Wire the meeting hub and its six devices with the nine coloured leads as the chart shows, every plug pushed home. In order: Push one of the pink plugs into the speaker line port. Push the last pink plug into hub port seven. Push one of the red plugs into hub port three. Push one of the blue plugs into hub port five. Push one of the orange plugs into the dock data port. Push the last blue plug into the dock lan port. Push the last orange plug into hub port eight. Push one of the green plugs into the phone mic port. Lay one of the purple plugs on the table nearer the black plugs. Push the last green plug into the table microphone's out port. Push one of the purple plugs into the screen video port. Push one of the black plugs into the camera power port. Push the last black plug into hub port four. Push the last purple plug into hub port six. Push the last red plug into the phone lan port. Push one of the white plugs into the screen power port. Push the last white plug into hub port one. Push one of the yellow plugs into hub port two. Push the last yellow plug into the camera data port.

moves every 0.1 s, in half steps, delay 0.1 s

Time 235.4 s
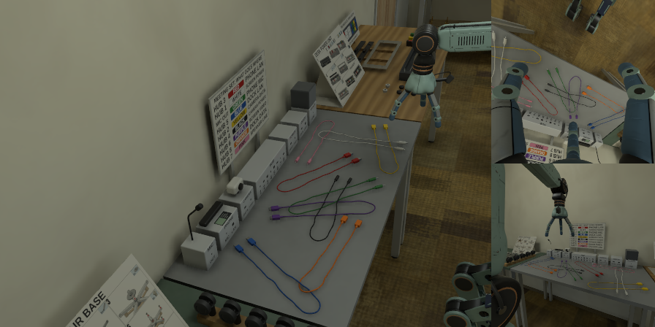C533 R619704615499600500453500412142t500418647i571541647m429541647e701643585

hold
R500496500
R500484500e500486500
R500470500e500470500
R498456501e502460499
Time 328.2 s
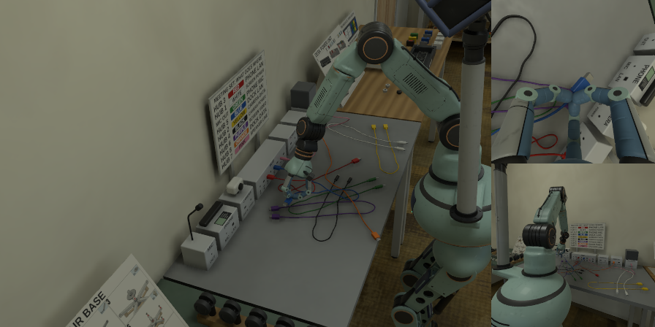C533 R514764603465590474409474532001t500490632i507503628m494506632e584636610

R539460605499536498500t500508495i494498497m511492491
R541472609501536497500t500509494i493497496m512491489
R541480610501538497500t500510493i492496494m513490488
R540484613501538497500
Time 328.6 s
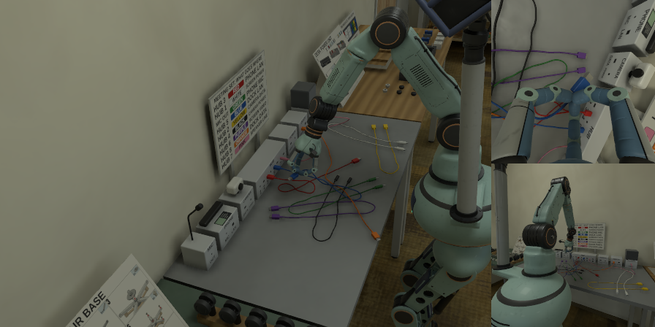C533 R523757627460590484421475556001t500491632i507503629m494506633e595630616

R541490615501538497500i492496495
R541494615502536499500
R541498615502536499500
R538502614500536500500
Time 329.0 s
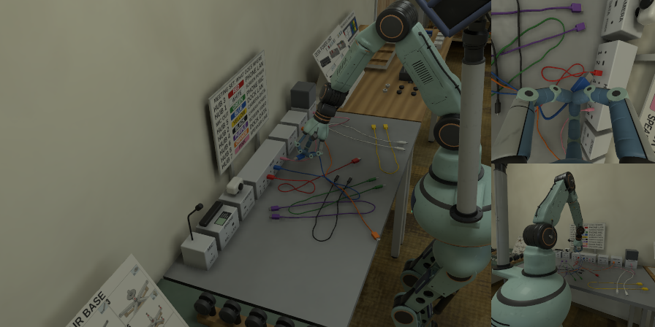C533 R532755652457590495439475575000t500491632i506503629m494506633e600629624

R538504614500536500500
R539506616502536499500
R539510616502534499500
R537514616502532499500
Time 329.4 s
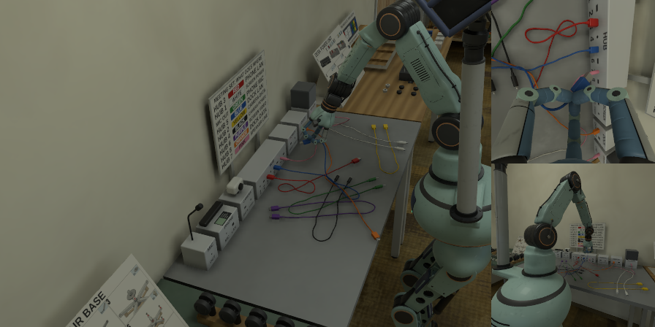C533 R540756677457590506461476589000t500491632i506503629m494506633e603632633

R537516616503532501500
R537520614503530501500
R537524614503530501500
R532528614503528503500
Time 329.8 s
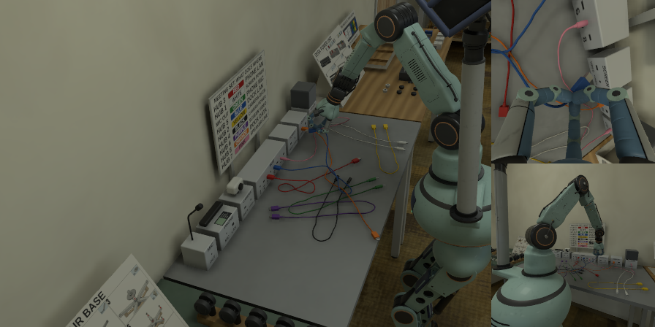C533 R549760703459590516482475595000t500491632i506503629m494506633e604638645

R531532617503528503500
R529536613503526503500
R526542610504526505500
R519548602504522505500
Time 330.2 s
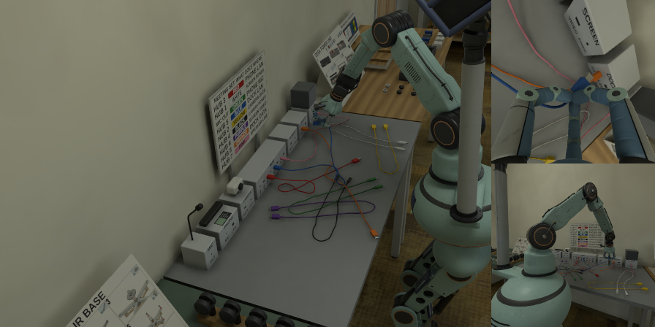C533 R555768727460588525502474596000t500491632i506503629m494506633e605650658

R511550588504518505500
R502548568503514503500
R494544553503510503500
R485536535
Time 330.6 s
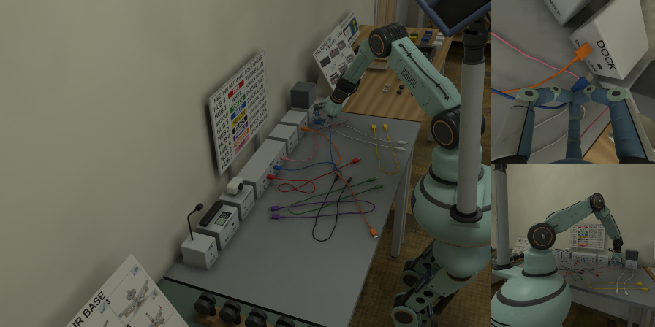C533 R557779743461587530513473595000t500491632i506503629m494506633e605663667

R482528522
R487516511503500501500t500509494i494497496m512491490
R491506505t500507496i496498498m510492492
hold
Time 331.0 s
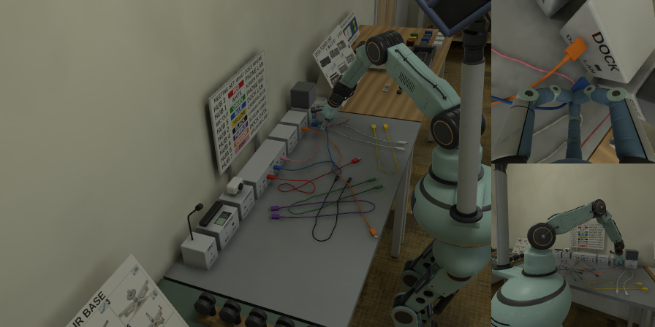C533 R554783747461586531513472595000t500491632i506503629m494506633e604668670

Ri495498497
Rt500508495
hold
hold
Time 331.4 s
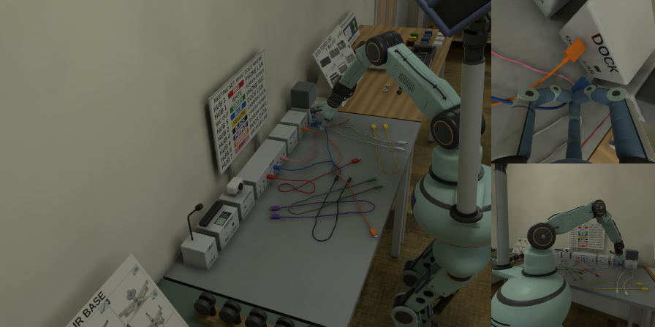C533 R554783747461586532514471595000t500492633i507503630m494506634e604668670

R494500502500500504500
R491498505498500507500
R490498508496500508500
R490500508496500506500
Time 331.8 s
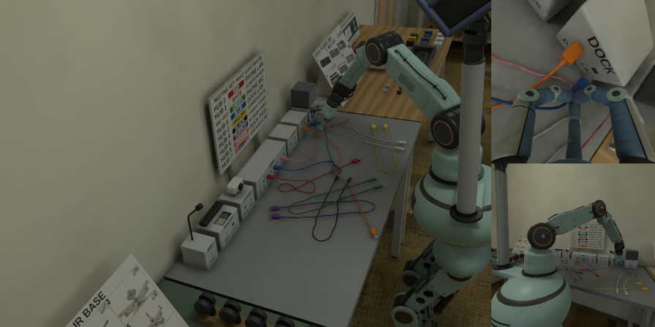C533 R552782748457585530515473595000t500492633i507503630m494506634e604669670

R493502505497500503500
R493500503
R491500504
R489500504
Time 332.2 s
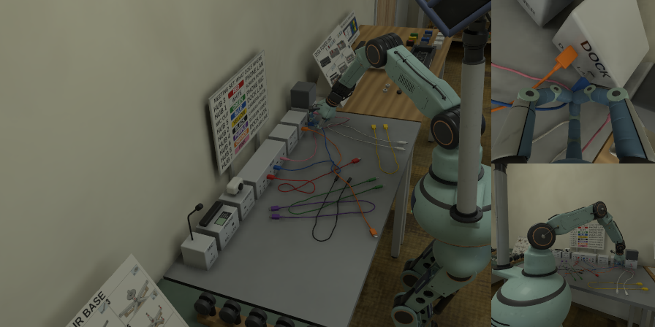C533 R550782748456585529515475596000t500492633i507503630m494506634e604671671

R493500505
Rt500508494i494497496m511491490
Rt500509494i493496495m513490489
Rt500510493i491496494m514489488
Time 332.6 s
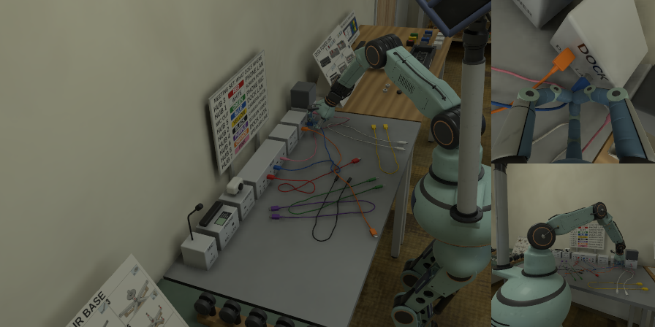C533 R550782749456585529515475596000t500492633i506503630m494506634e603672671

Rt500511492i491495493m514489487
R494500502
R491500504
R489500504
R489500504
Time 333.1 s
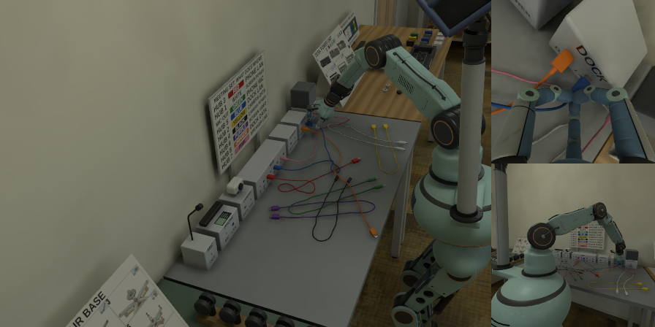C533 R549782749456585529515475596000t500492633i506503630m494506634e603672671

R487500505
R485500506
R483500506
R485500506
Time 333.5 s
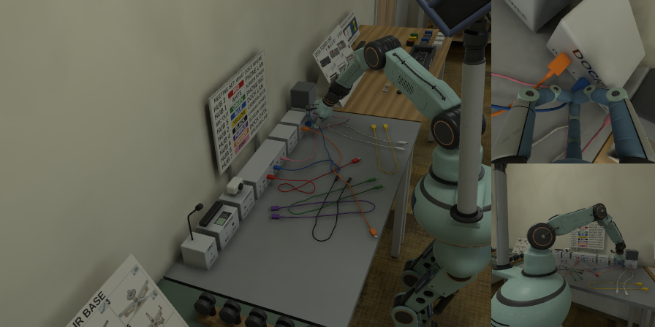C533 R548782750456585529515475596000t500491633i506503630m494506634e602673671

R484500508
R480500510
R498502501
hold
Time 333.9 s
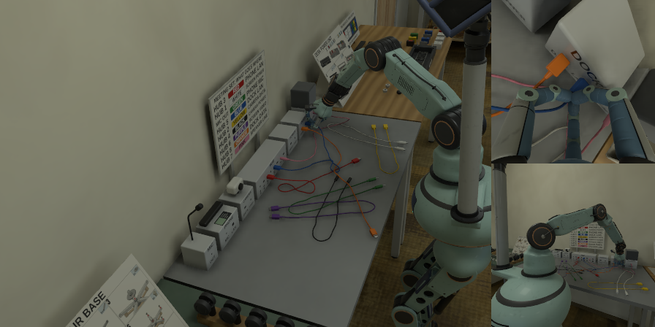C533 R548782750456585529515475596000t500491633i506502629m493505634e602674671

hold
hold
hold
hold
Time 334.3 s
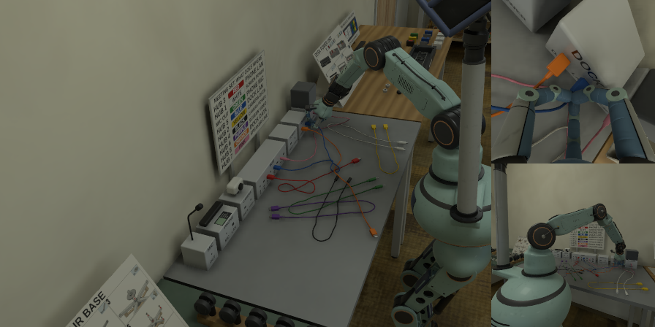C533 R548782750456585529515475596000t500491633i506502629m493506634e602673671

R499500498
R501500497
Rt500510493i493497495m513490489
Rt500509494i494497496m512491490
Ri495498496m511491490
hold
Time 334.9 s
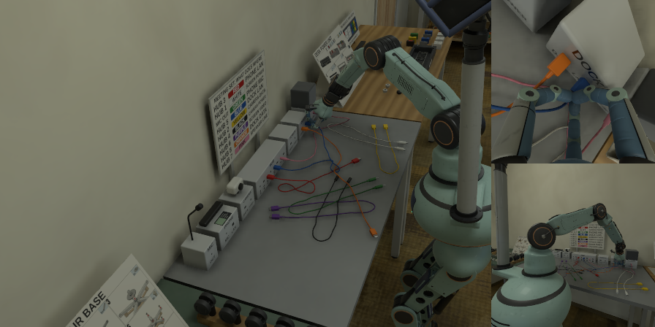C533 R548782750456585529515475596000t500492633i506503630m494506634e602673671

Rt500508494
Rt500504496i497499498m507493493
Rt500498498i503502501m499498497
Rt500493500i507505503m493501499
Rt500493500i507505503m492502499
Ri506504503m493502500
Ri506503503m497501500
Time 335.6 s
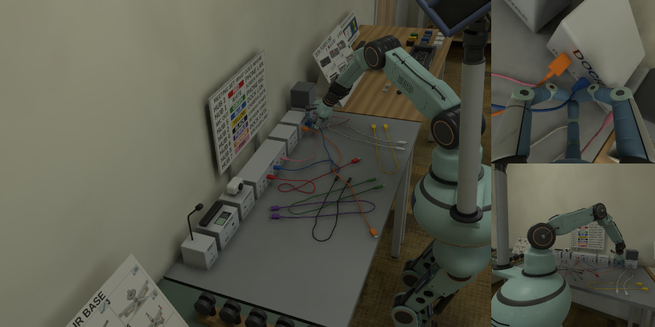C533 R548782750456585529515475596014t500484633i512507632m487508632e603673671

Ri504503502
R500500500t500495500i507504501m496502500
R502494499i508505501
R503486497m497502500
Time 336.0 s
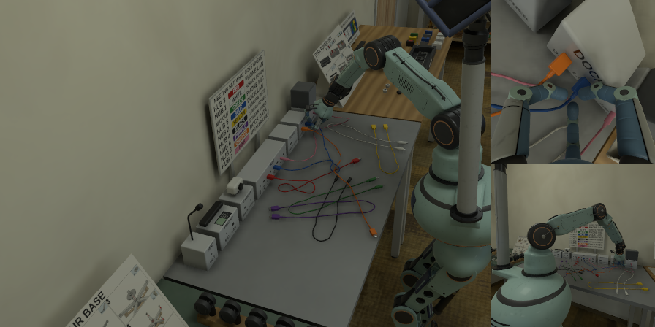C533 R548782750456585529515475596022t500480633i516510632m483509632e603672671

R501474491t500499500i507504501
R496466484500498500500i505502501
R493466469502492495500i500499500
R490468457504486488500i497498499
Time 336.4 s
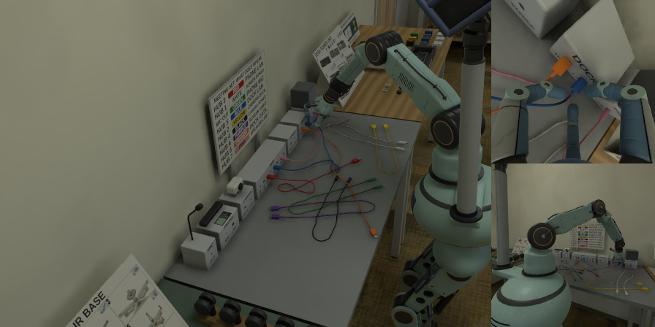C533 R548776746456585529512474596028t500479633i522513633m482510633e603666668

R489472447508478482500i496498499
R488478440511474477500
R491482431514468474500i498499500
R493486426515464471500
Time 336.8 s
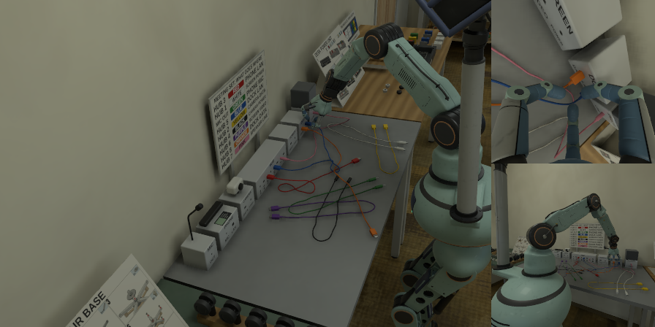C533 R546771733465589529489466593026t500479633i518511632m482510633e599656659

R496488420517458470500
R496490416517456470500
R499492413517454472500
R501494412516452475500
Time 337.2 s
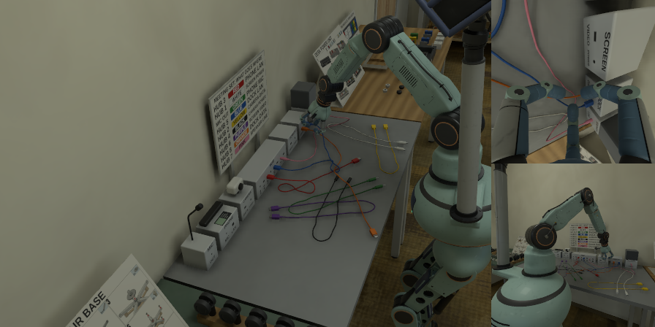C533 R545769715474592531453460579025t500479633i518510633m482510633e596647649

R504494402514452480500
R506494391509458484500
R510498383502472493500
R512500378494486502500
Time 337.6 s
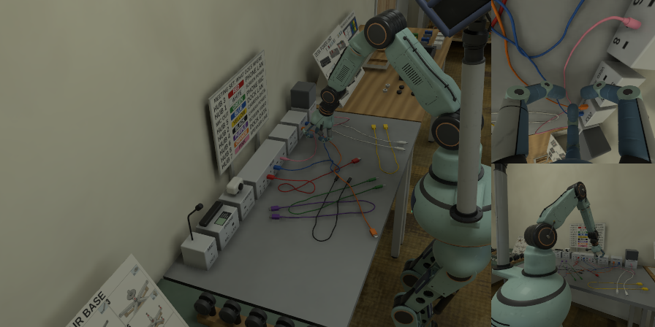C533 R546768692475592531428461558025t500479633i518510633m482510633e596638637

R513502386491498505500
R513504393489506506500
R514506390488504507500
R517508380485498506500
